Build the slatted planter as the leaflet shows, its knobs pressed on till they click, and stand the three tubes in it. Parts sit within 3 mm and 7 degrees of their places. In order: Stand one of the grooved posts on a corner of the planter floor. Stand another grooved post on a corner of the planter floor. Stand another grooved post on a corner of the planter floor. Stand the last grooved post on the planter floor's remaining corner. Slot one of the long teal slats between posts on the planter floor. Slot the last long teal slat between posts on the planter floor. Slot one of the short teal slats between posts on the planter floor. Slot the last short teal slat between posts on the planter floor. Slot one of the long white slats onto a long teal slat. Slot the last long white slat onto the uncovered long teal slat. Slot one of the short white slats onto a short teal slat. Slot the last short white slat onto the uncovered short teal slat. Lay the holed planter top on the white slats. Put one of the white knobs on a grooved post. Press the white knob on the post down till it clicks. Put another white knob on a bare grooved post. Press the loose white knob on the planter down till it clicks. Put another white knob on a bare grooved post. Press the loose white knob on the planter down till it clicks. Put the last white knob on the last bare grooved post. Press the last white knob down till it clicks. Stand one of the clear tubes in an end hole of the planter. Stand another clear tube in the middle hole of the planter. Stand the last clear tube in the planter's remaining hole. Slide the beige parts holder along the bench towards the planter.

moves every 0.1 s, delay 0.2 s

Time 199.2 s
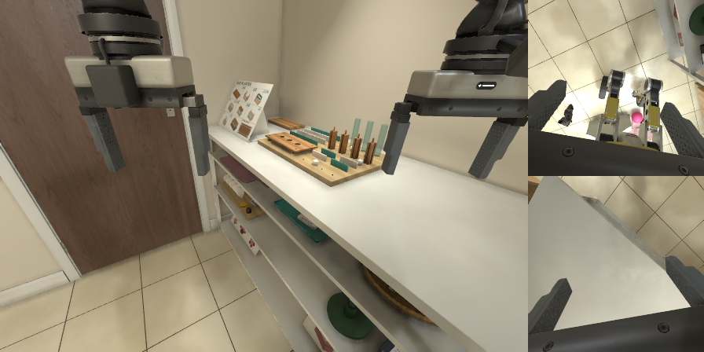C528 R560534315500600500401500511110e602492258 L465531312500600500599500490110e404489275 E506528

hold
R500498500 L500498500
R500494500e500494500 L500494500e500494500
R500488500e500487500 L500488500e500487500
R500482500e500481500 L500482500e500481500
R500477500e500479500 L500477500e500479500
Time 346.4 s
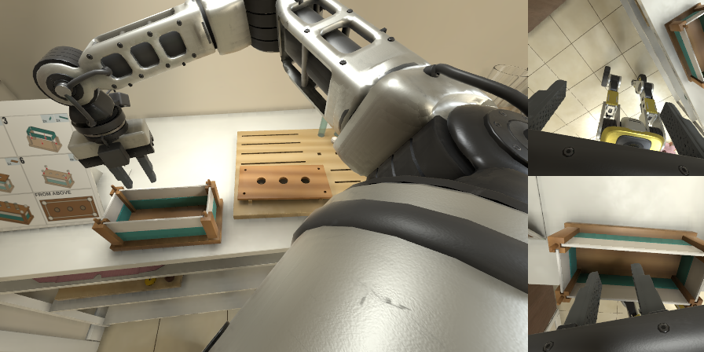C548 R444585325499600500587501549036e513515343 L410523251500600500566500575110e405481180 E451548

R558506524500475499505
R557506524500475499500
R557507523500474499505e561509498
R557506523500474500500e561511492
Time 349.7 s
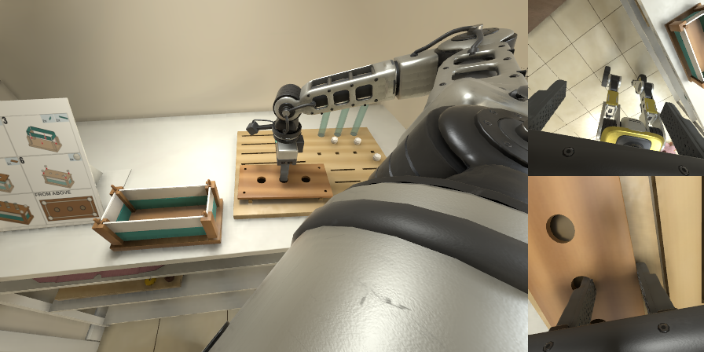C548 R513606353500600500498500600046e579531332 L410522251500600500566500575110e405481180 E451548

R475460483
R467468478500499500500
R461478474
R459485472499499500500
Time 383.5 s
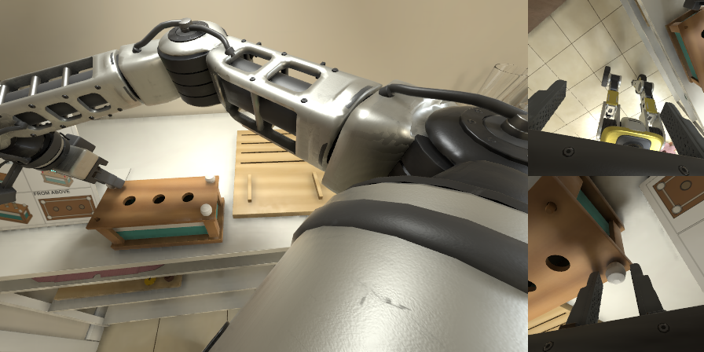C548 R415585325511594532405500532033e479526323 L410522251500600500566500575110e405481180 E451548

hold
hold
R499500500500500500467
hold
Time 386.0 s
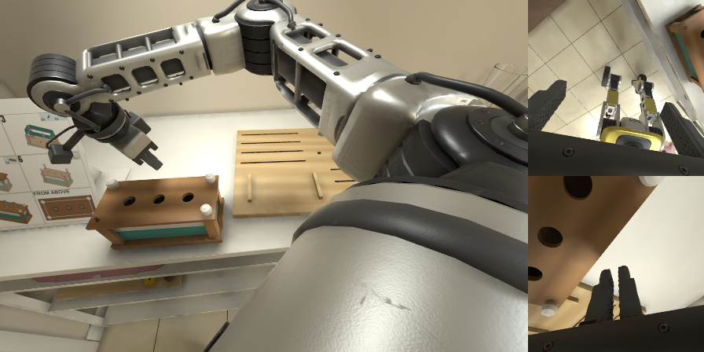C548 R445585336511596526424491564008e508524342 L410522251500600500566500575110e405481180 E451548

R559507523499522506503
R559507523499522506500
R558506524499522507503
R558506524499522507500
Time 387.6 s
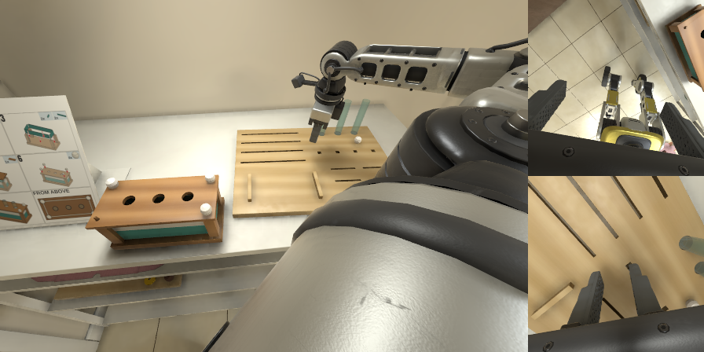C548 R547596377495599514550490586031e595532316 L410522251500600500566500575110e405481180 E451548

R557506524499522507505e507502489
R556505523499521506500e503503495
R552506522500519505500e500505500
R539508517500515504500
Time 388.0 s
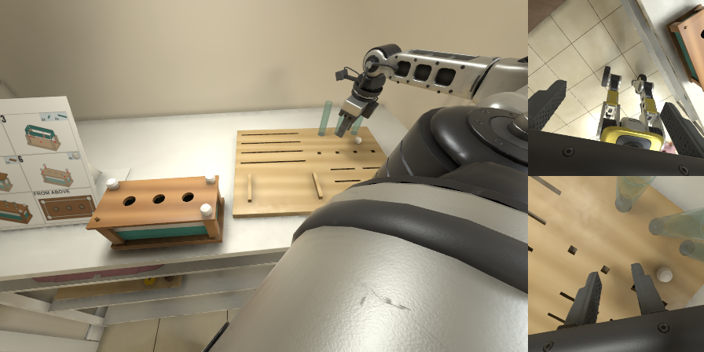C548 R571599387490598515575498567036e598533311 L410522251500600500566500575110e405481180 E451548

R526510511500510502500
R512506506
R503502502
hold
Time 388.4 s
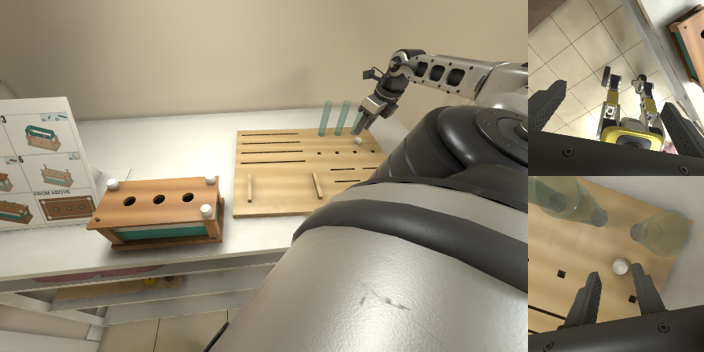C548 R581602391489598516582500557036e598534312 L410522251500600500566500575110e405481180 E451548

R500500500500500500500
R500500500
R500502500
R500513499
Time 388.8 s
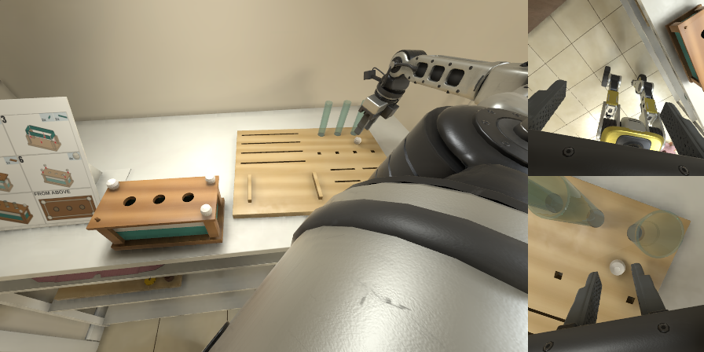C548 R581602391489598516582500557036e597534312 L410522251500600500566500575110e405481180 E451548

R501524499
R500526500
R500521500
R500513500
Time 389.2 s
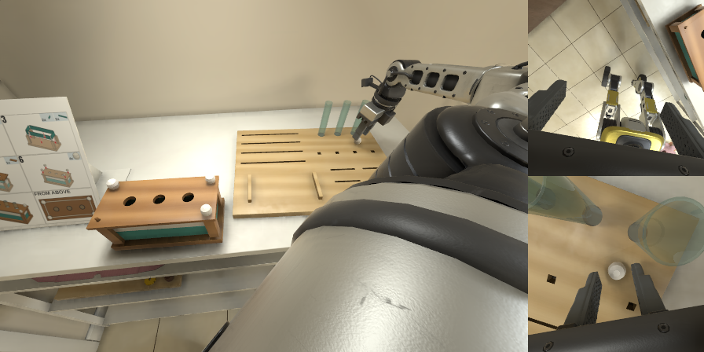C548 R581611390489598516582500557036e596535313 L410522251500600500566500575110e405481180 E451548

hold
R500501500
hold
R500500500500500500464
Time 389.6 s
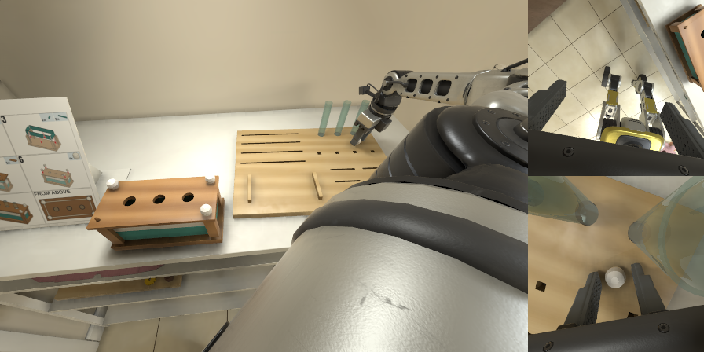C548 R581614391489598516582500557036e596535315 L410522251500600500566500575110e405481180 E451548

R500500500
hold
hold
R494495497
R484485491500501500500e507501489
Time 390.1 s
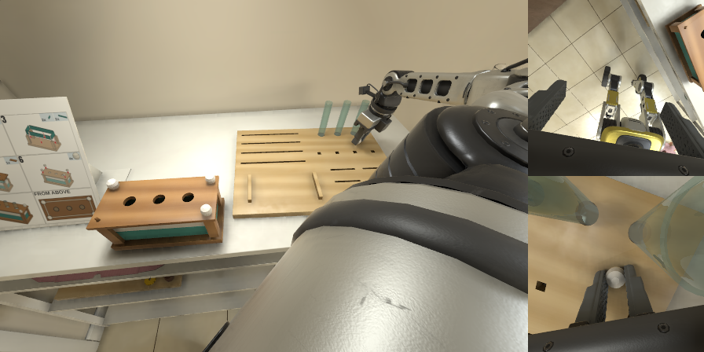C548 R581614391489598516582500557021e596535315 L410522251500600500566500575110e405481180 E451548

R472479484
R460482478500501500500
R452486474500501500500
R450488474e503499495
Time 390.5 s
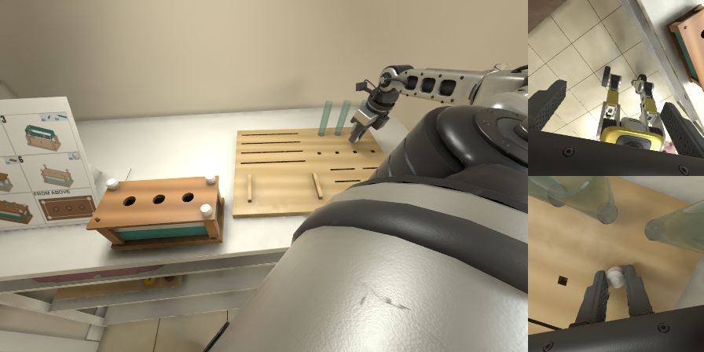C548 R572607386489598517583500556021e599534310 L410522251500600500566500575110e405481180 E451548

R450488473499501501500e500501500
R450488473499502501500e498499504
R450487473e495497509
R450487473500501500500e492499513
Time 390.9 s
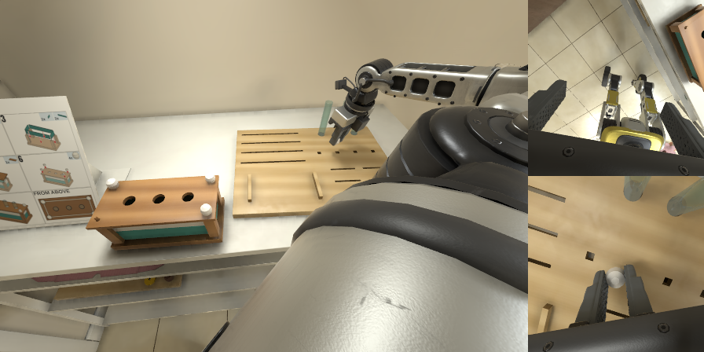C548 R549601373489598517584500554021e599533309 L410521251500600500566500575110e405481180 E451548

R450487474500501500500e489498518
R450488474e485498522
R450489473499502500500e481498526
R450487473
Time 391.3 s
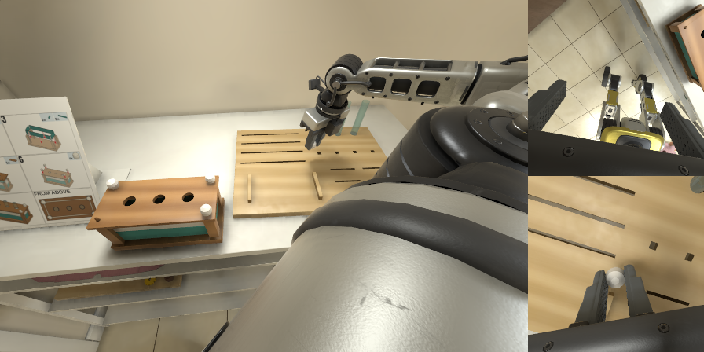C548 R527596362490598517585499553021e595532317 L410522251500600500566500575110e405481180 E451548

R450488473
R450488473500501501500
R451488473500502501500
R451487474
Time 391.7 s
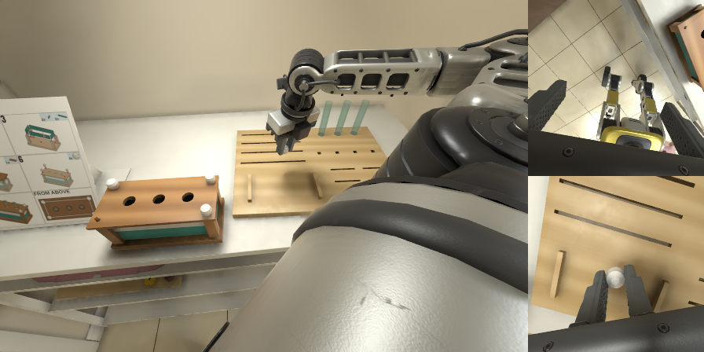C548 R506590351490598517586500552021e582530330 L410522251500600500566500575110e405481180 E451548

R450487474499502500500
R450488473e442488525
R450488473500501500500
R450487474
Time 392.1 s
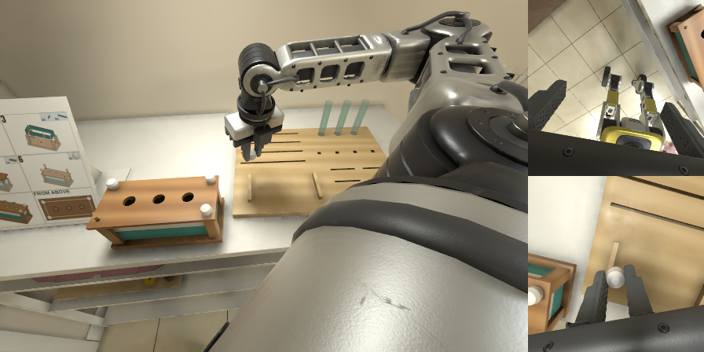C548 R485585339490598517587500549021e561526342 L410521251500600500566500575110e405481180 E451548

R450487473500501501500
R451488473500502501500
R450487473
R450487473500501500500
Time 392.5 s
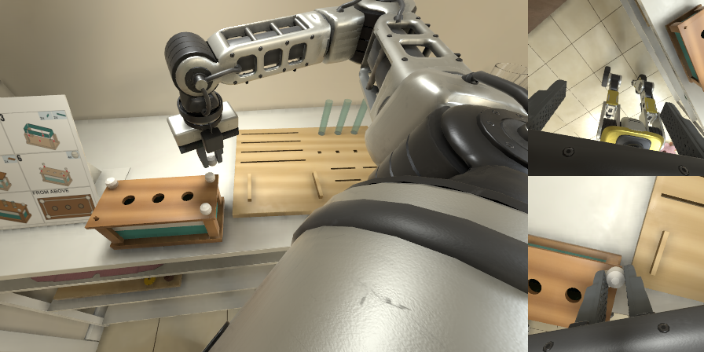C548 R463579328490598518588500548021e535521347 L410521251500600500566500575110e405481180 E451548

R450488473
R450488473500501500500
R450489473e447490479
R450492473500501501500
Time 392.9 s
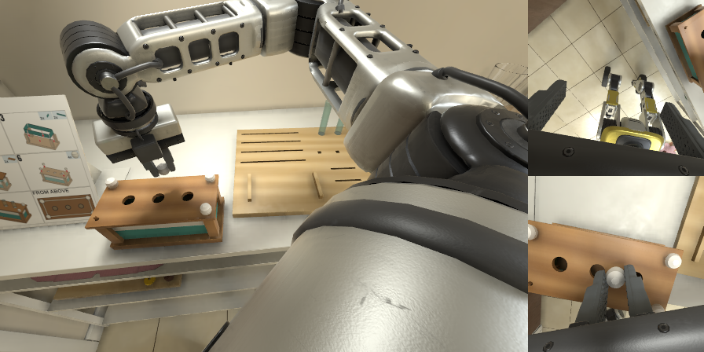C548 R445574319491598518588500547021e510518342 L410521251500600500566500575110e405481180 E451548

R452502474500502501500
R456516476
R467526482
R482530490
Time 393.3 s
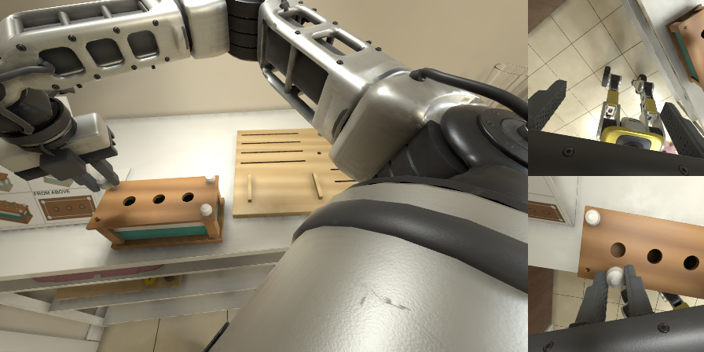C548 R422575306492598518590499544021e489518331 L410522251500600500566500575110e405481180 E451548

R493524498500500501500
R498512500
hold
R501500500
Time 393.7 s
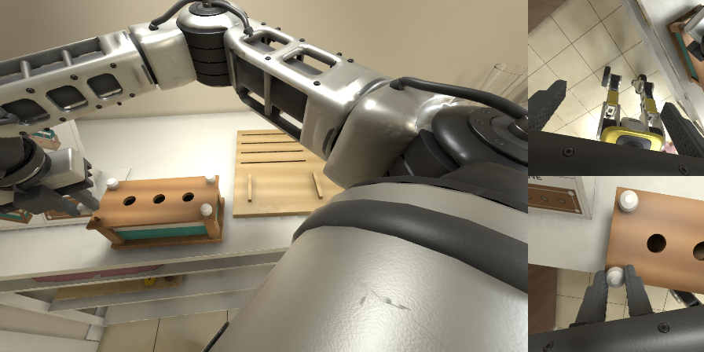C548 R416584304491598518590500544021e484523328 L410522251500600500566500575110e405481180 E451548

hold
R500504500
R500511498
R500515498
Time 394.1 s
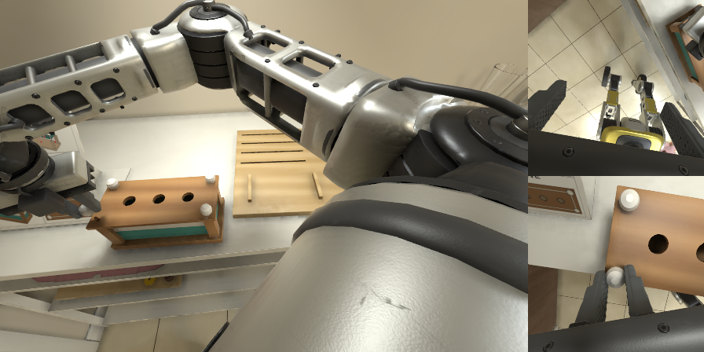C548 R417584304491598518590500544021e485524328 L410522251500600500566500575110e405481180 E451548

R501513499
R501509500499500500500
hold
hold
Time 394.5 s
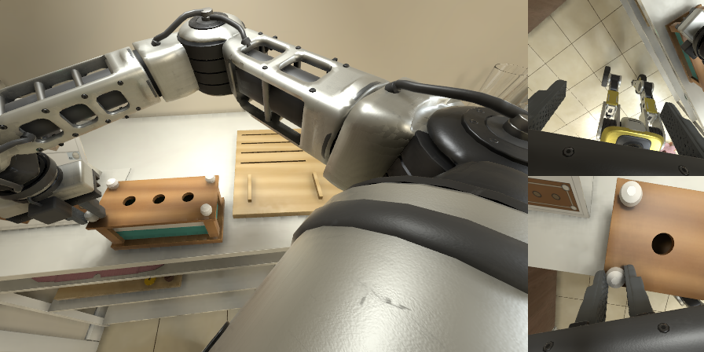C548 R417590303491598517590500544021e484526328 L410522251500600500566500575110e405481180 E451548

R500501500
hold
R500501500500500499512
hold
R500501500500500500500
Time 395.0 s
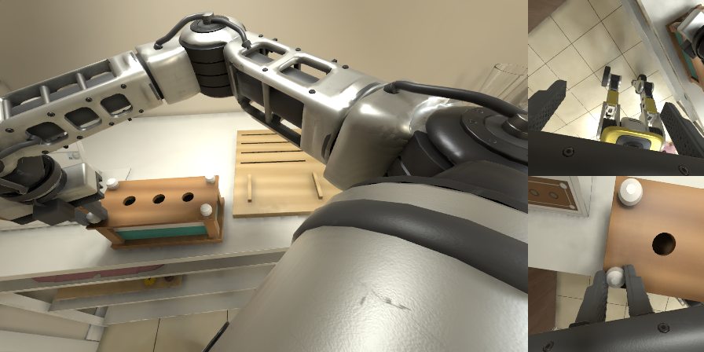C548 R417590303491598517590500544029e484526328 L410522251500600500566500575110e405481180 E451548

R500500500
R500493500
R500482499
R500479499
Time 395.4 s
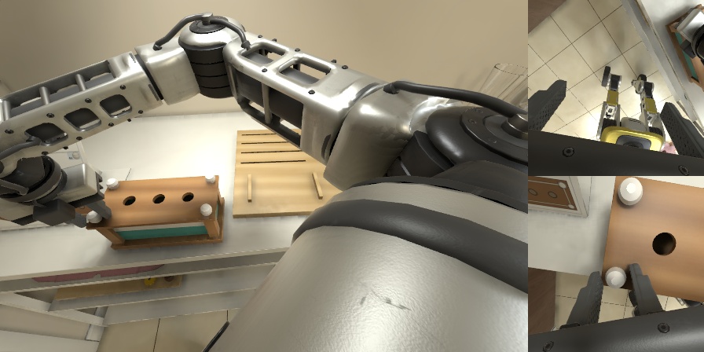C548 R417590303492598517590500544033e484526328 L410522251500600500566500575110e405481180 E451548

R500488500
R500496500
hold
hold
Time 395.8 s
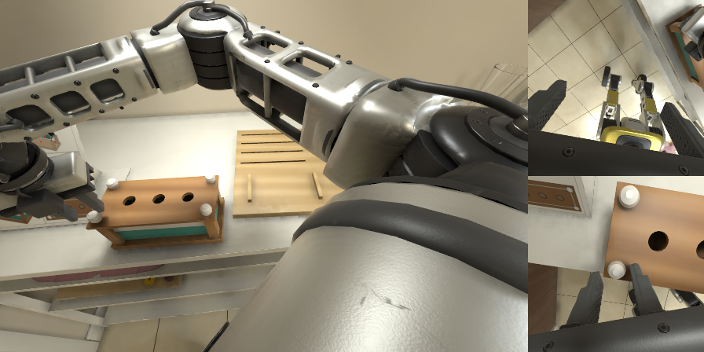C548 R417584303491598517590500544033e484523328 L410522251500600500566500575110e405481180 E451548

R500500500500500500467
hold
hold
hold
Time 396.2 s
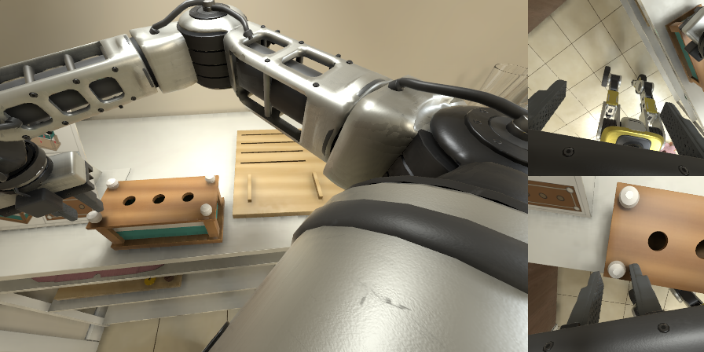C548 R417584303491598517590500544000e484523328 L410522251500600500566500575110e405481180 E451548

R500502500
R500507500
R500512500
R500514500
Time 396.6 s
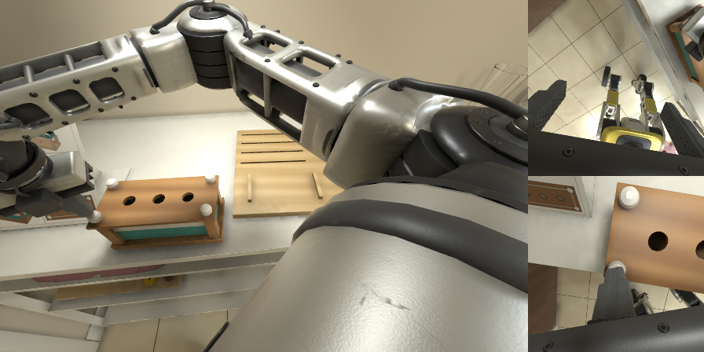C548 R417584303491598517590500544000e484524328 L410522251500600500566500575110e405481180 E451548

R501516500
R501517501
R501516501
hold
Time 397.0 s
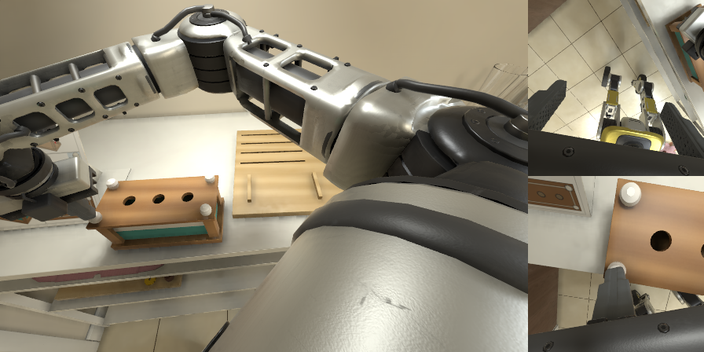C548 R416586303490598518590501544000e484525329 L410521251500600500566500575110e404481181 E451548

hold
R504500503
R510486508499500498510
R526483521499500499507
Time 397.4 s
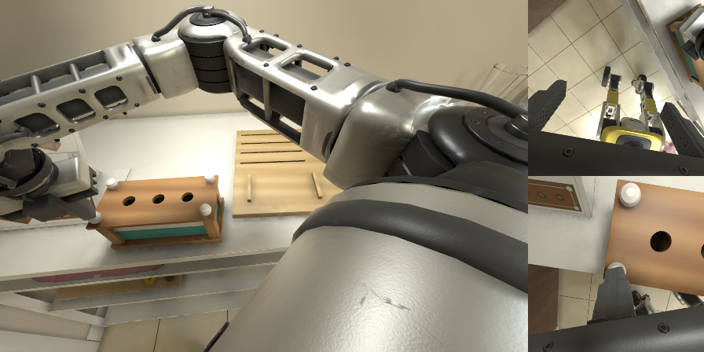C548 R417586303491598517590501544000e484524329 L410522251500600500566500575110e405481181 E451548

R543488532498500499500
R551495538498500499504
R551497539498501499506e555497527
R551498538498501499500e558497522
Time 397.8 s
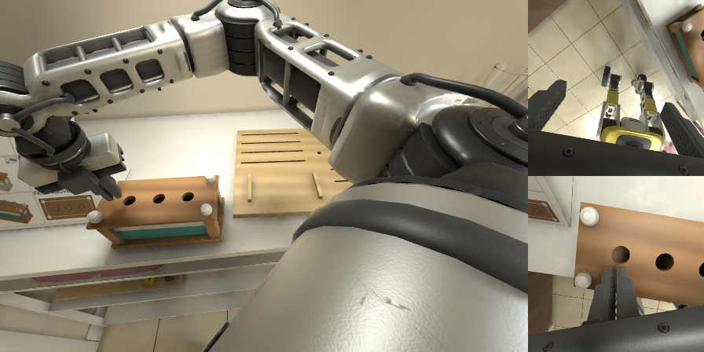C548 R435581316492599515590500544010e501522339 L410521251500600500566500575110e405481180 E451548

R551498538498500499503e560499517
R552498538498500498500
R551498538498500498504
R551498538
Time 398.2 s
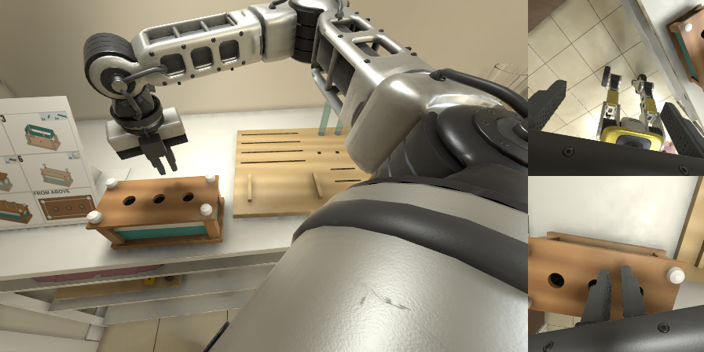C548 R455580331493599512590501544013e526522347 L410521251500600500566500575110e405481180 E451548

R551498538498500499503
R551498538498501498500
R551498538498501498503
R550498538
